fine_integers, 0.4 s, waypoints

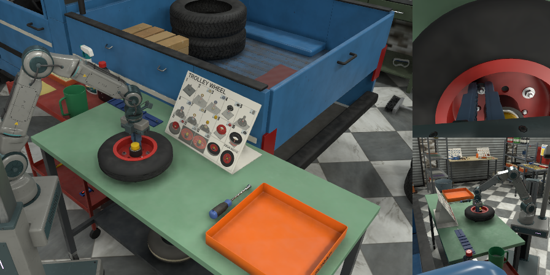R 233 -451 953, 0 0 -100, -60 -80 0, 10. Base. Camera -1163 -579 1939, 82 -9 -57, -10 -99 1
23309,-45057,95324,-29756,10010,-52,978,0,0,0

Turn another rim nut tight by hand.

23216,-45067,95333,-29734,10029,-20,2478,14,-16,-6
